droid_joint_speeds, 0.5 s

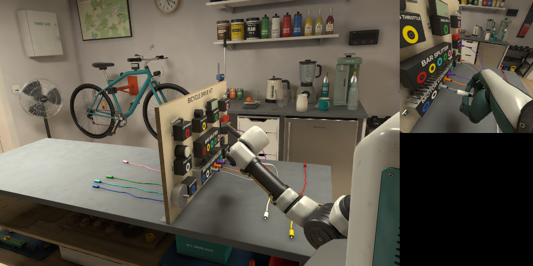R joints 29 8 94 -25 -77 76, 604 -369 145, 55 4 -83, 30 -94 15, 1, tips 18 34 106, 19 56 108, 7 45 62, -10 43 56, -22 42 51. Torso joints 359. Base. Camera -17 399 560, 69 -67 -29, -71 -71 -5

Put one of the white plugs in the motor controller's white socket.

[0.16, -0.08, -0.69, -0.18, 0.40, 0.23, 1.00, 0.000, 0.007, -0.002, 0.001, -0.008, -0.005, 0.000, 0.000, 0.000, 0.000, 0.000, 0.000, 0.000, 0.000, 0.000, 0.000, 0.000, 0.000, 0.000]
